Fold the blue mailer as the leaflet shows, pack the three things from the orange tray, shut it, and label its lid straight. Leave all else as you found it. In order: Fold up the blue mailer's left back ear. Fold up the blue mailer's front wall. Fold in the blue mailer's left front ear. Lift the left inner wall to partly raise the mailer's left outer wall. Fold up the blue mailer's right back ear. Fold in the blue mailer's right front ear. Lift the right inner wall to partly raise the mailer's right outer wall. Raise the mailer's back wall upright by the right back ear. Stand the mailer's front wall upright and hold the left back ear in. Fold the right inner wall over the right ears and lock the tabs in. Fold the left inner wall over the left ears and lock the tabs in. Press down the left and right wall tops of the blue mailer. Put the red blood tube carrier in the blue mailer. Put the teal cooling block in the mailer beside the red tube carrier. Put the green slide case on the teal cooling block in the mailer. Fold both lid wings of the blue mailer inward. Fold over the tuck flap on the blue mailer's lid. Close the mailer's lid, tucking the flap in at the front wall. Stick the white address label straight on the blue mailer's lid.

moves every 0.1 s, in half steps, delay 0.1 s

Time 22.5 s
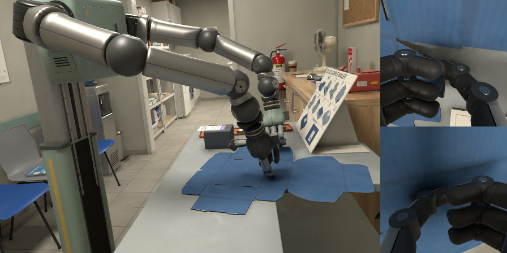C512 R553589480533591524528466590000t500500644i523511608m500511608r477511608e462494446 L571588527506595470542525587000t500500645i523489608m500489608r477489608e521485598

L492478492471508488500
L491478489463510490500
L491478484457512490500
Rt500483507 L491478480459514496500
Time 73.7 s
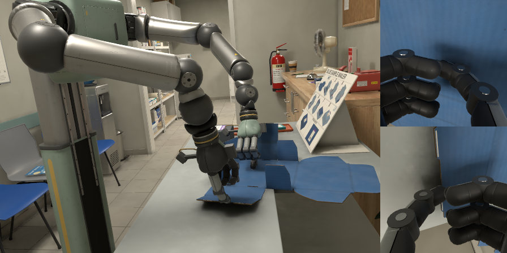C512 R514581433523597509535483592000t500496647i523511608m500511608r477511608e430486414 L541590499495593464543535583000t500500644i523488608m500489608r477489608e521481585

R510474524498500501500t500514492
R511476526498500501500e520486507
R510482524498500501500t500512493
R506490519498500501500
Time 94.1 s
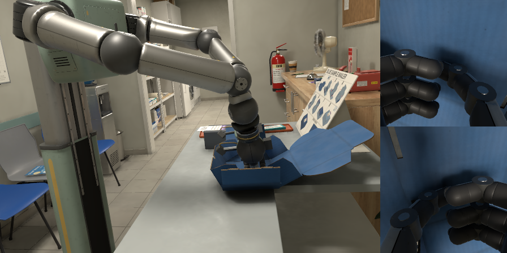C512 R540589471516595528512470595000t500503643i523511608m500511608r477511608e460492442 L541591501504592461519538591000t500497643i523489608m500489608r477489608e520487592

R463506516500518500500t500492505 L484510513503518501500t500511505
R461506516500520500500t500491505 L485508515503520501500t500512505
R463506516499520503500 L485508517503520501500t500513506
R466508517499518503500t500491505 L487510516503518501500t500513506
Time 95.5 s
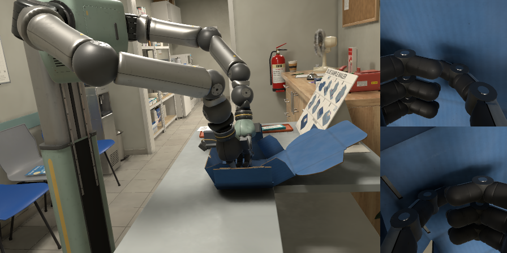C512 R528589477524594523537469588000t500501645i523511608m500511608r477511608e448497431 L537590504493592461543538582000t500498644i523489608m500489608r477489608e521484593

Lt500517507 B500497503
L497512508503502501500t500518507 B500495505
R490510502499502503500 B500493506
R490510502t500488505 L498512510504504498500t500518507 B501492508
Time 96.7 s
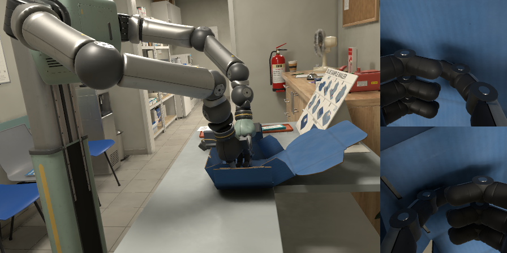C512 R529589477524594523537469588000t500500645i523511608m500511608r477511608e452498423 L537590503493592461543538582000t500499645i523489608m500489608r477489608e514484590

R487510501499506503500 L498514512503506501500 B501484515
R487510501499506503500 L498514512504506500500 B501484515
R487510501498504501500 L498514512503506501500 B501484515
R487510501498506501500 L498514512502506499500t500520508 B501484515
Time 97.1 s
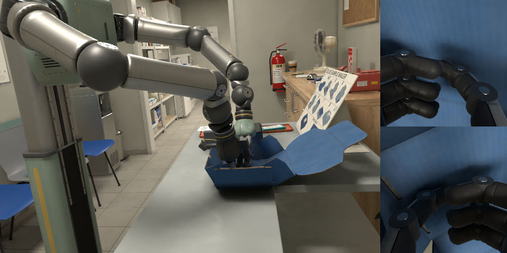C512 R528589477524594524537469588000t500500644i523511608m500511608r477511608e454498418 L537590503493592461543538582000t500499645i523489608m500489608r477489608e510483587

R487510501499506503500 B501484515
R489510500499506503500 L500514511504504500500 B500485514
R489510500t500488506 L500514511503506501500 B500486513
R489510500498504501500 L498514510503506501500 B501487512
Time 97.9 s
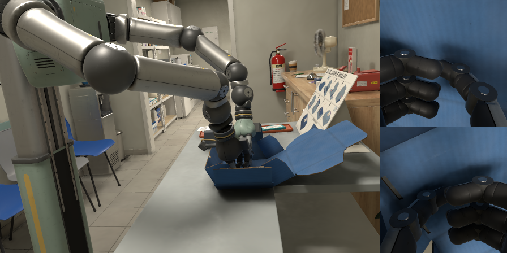C512 R528589477524594524537468588000t500500645i523511608m500511608r477511608e460500411 L537590503493592461543538582000t500500645i523489608m500489608r477489608e503483583

R491510499496502502500 B501494506
Lt500520507 B500495504
B500497503
hold
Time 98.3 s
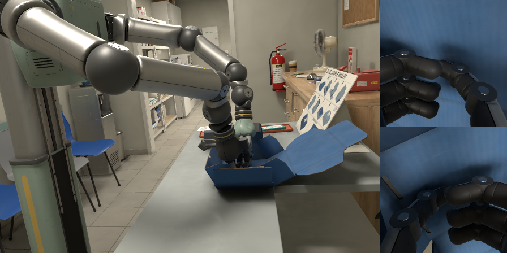C512 R528589477524594523536469588000t500501645i523511608m500511608r477511608e461500409 L537590503493592460543538582000t500500645i523489608m500489608r477489608e502483582

hold
R496510500
hold
hold
R500474500500500500500 L500504500502492499500t500520507
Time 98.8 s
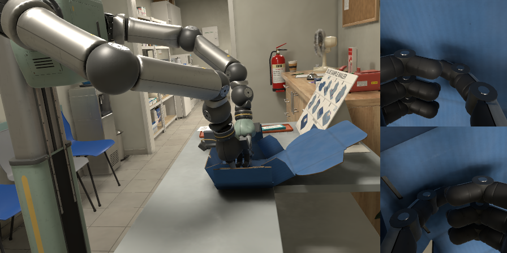C512 R528589477524594523536469588000t500500645i523511608m500511608r477511608e462500409 L537590503493592460543538582000t500500645i523489608m500489608r477489608e502483582

R504448498 L498508501502484499500
R522434495500496494500t500497501 L499514503504482498500
R538434486498490490500t500507497 L498518505504482500500t500517506
R563438474497484484500t500509496 L498522505504482500500t500517506
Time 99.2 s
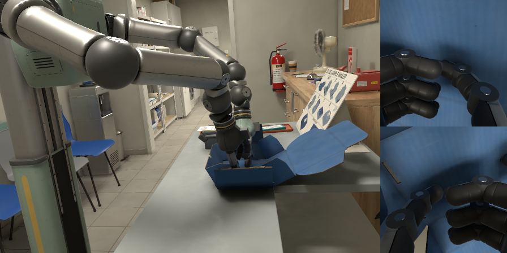C512 R530580476525594524535468588003t500490650i523511608m500511608r477511608e462496407 L537590503497592461535538586000t500502645i523489608m500489608r477489608e501483583

R581448466498480479500t500508496 L497526503506482500500t500517506
R588452463499478477500 L497528503506480500500t500517506
R591454464499478477500e511470500 L496530502504482500500t500517507
R587466465499480477500e513476505
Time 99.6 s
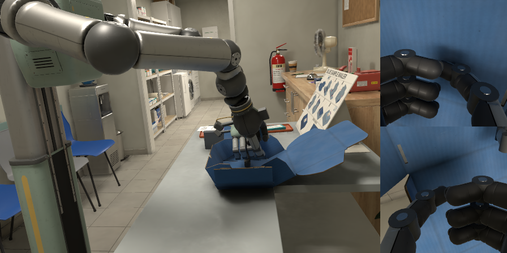C512 R546567470535590527517466593000t500499646i523511608m500511608r477511608e464490406 L537590503502593463523535591000t500499643i523489608m500489608r477489608e501485584

R580486468498482479500 L496526500502496499500t500518508
R551528476498490486500
R521560489
R504564494 Lt500518509
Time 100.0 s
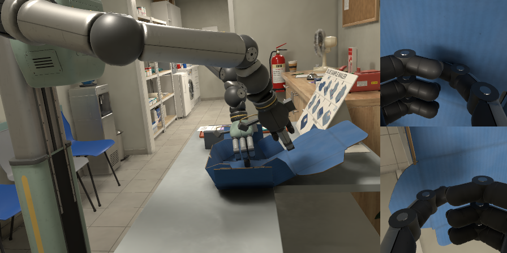C512 R563565463544584530500466594000t500499645i523511608m500511608r477511608e466487408 L537591504504593464519535592000t500498642i523489608m500489608r477489608e501485584

R498548494 Lt500519509
R496526495 Lt500518509
hold
hold
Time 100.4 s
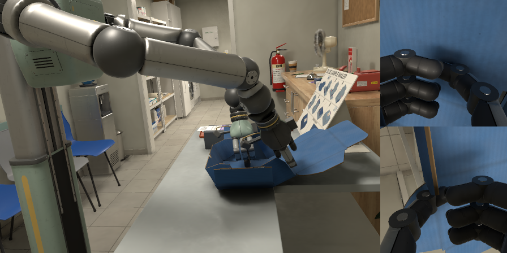C512 R563575462545584530500466594000t500499645i523511608m500511608r477511608e466492410 L537591504504593464519535592000t500497642i523489608m500489608r477489608e501485584

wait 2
Lt500519510
R502502499
R504502498
Lt500521510
Lt500522510
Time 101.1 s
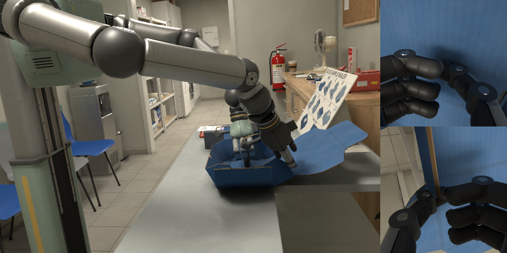C512 R563575462545584530500466594000t500499645i523511608m500511608r477511608e466493410 L537591504504593464519535592000t500497643i523489608m500489608r477489608e501485585

Lt500523510
Lt500524510
R498500501500498500500
R490498502501498502500 Lt500524510
R477492503502500504500
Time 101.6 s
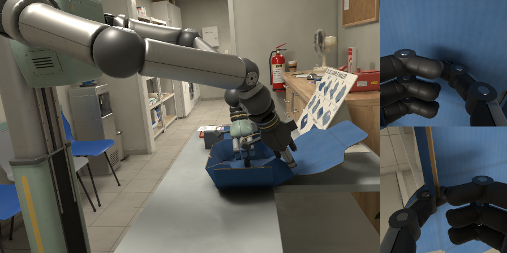C512 R563575462545584531499466594000t500499645i523511608m500511608r477511608e466493410 L537590504504593464519535592000t500498643i523489608m500489608r477489608e501485585

R463482505500500506500 Lt500525510
R452482505501500508500
R447488507502500510500
R448498507502500510500t500501500 Lt500526509
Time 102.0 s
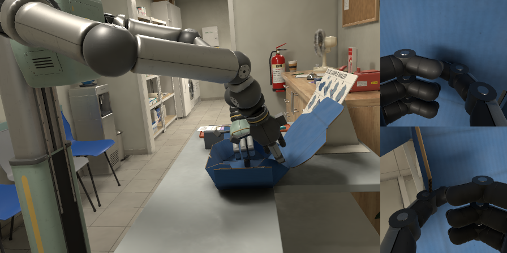C512 R554571464541586531501465594000t500500645i523511608m500511608r477511608e463491405 L537590504504593464519535592000t500498644i523489608m500489608r477489608e501485585

R451504508502500510500e489496483
R455508506508498514500
R463512505519494520500
R470518502531494526500t500498501
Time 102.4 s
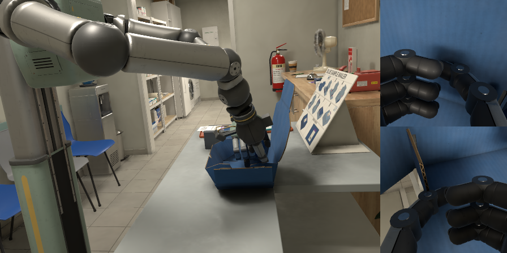C512 R544571465533587536503461592000t500502644i523511608m500511608r477511608e460491401 L537590503504593464519535592000t500499644i523489608m500489608r477489608e501485585

R478522500533494527500
R485522500526496520500
R492518501513498510500t500496502
R494516502t500494503
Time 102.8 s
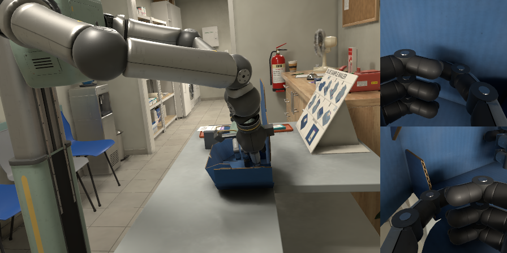C512 R540573466519583553507445583000t500505643i523511608m500511608r477511608e460493402 L537590503504593464519535592000t500499644i523489608m500489608r477489608e501485584

Rt500493503
Rt500492503
Rt500491504
Rt500490504
Rt500489505 L496512500
Rt500488505 L496480500
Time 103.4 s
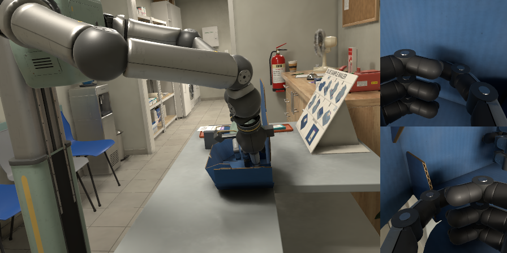C512 R539573466518582554507444583000t500504643i523511608m500511608r477511608e460493402 L537590503504593464519535592000t500500644i523489608m500489608r477489608e501485584

Rt500487505 L494452511505496491500
L491432525508492473500t500519505e502452545
Rt500485506 L488432533510488457500t500493498
Rt500485506 L486450539514484446500t500485496
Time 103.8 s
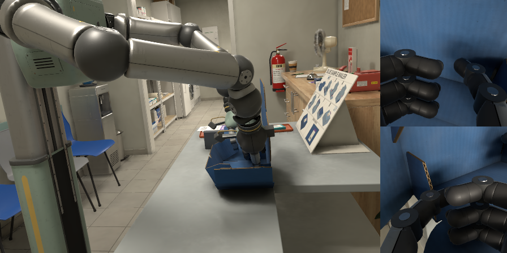C512 R539573466518582554507444583000t500504643i523511608m500511608r477511608e460492402 L536579506518593468520528594016t500522653i523489608m500489608r477489608e501479590

Rt500485506 L486468543515482444500t500482494
Rt500485506 L487474542515482442500t500486495
Rt500485506 L486476543516484441500t500490496e502514480
L485478541516484441500
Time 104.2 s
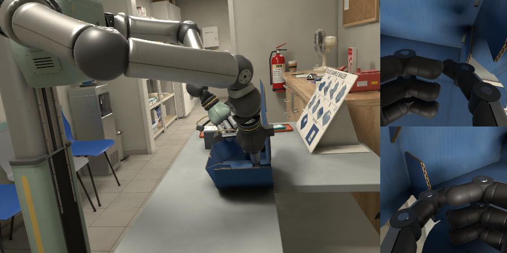C512 R539573466518582554507444583000t500503643i523511608m500511608r477511608e460492402 L534572516558579483515510598000t500504647i523489608m500489608r477489608e500476596

Rt500484506 L488482529513486453500
L495492513505494476500
Rt500483507 L502500504503498492500
hold
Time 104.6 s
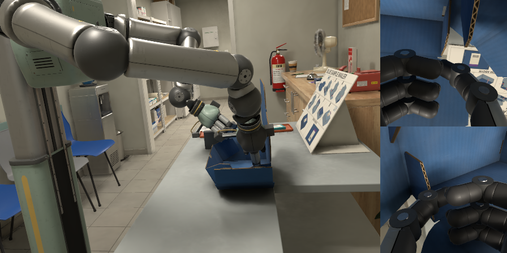C512 R540573466518582554507444583000t500502644i523511608m500511608r477511608e460492402 L533568522578562492510501600000t500500646i523489608m500489608r477489608e500483592

Rt500483507
hold
Rt500483506
hold
Rt500483506
L500500500
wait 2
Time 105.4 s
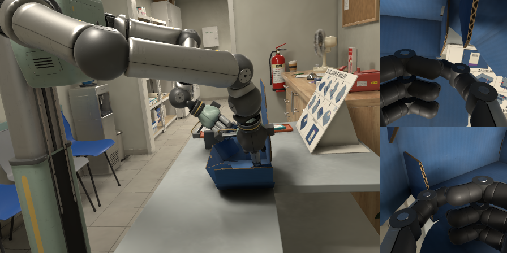C512 R540573466518582554507444583000t500501645i523511608m500511608r477511608e460492402 L533569522578562493509500600000t500500646i523489608m500489608r477489608e500485592

Li500500501m500500501r500500501
Lt500511503i500496511m500497511r500497511
Rt500482506 Lt500534508i500480531m500480531r500480531
Lt500557505i500454537m500454537r500454537
Lt500565496i500445525m500445525r500445525
Lt500548493i500460509m500461509r500461509
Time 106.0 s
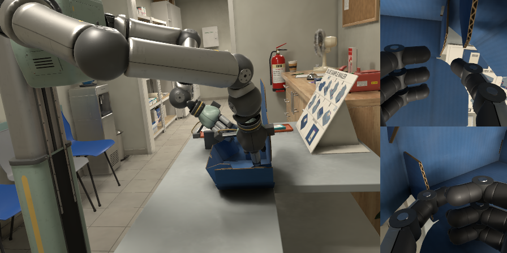C512 R540573466518582554507444583000t500500645i523511608m500511608r477511608e460492402 L533569522578562493509500600040t500527653i523470639m500469639r477469639e500484592

Lt500529492i500482500m500482500
Li500491498m500492498r500491498
Rt500482507 Lr500495499
Lt500498499i500500499m500500499r500501499
